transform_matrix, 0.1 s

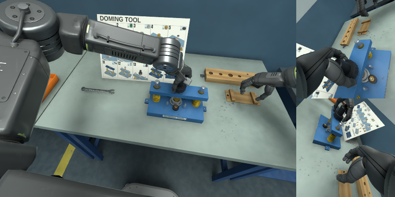R 512 -317 133, 0 0 -100, 54 84 0, 40, tips 12 13 105, 20 65 105, 5 66 105, -8 34 56, -18 33 50. L 508 -51 142, -2 2 -100, -80 60 2, 57, tips 13 -4 105, 20 -74 105, 5 -74 106, -9 -34 51, -18 -33 46. Base. Head 9 53. Camera 127 10 549, 59 10 -80, 16 -99 0
right matrix: -0.842 0.539 0.004 0.512 0.539 0.842 0.001 -0.317 -0.003 0.003 -1.000 0.133; gripper: 0.040; thumb: 0.012 0.013 0.105; index: 0.020 0.065 0.105; middle: 0.005 0.066 0.105; ring: -0.008 0.034 0.056; little: -0.018 0.033 0.050
left matrix: -0.596 -0.803 -0.016 0.508 -0.803 0.596 0.015 -0.051 -0.003 0.022 -1.000 0.142; gripper: 0.057; thumb: 0.013 -0.004 0.105; index: 0.020 -0.074 0.105; middle: 0.005 -0.074 0.106; ring: -0.009 -0.034 0.051; little: -0.018 -0.033 0.046
base: 0.000 0.000 0.000
head: 0.164 0.930

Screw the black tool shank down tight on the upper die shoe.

right matrix: -0.842 0.539 0.004 0.512 0.539 0.842 0.000 -0.317 -0.003 0.002 -1.000 0.133; gripper: 0.041; ring: -0.008 0.034 0.055; little: -0.018 0.033 0.049
left matrix: -0.002 -1.000 -0.004 0.509 -1.000 0.002 0.004 -0.052 -0.004 0.004 -1.000 0.144; gripper: 0.056; thumb: 0.013 -0.005 0.105; ring: -0.009 -0.034 0.052; little: -0.018 -0.033 0.049
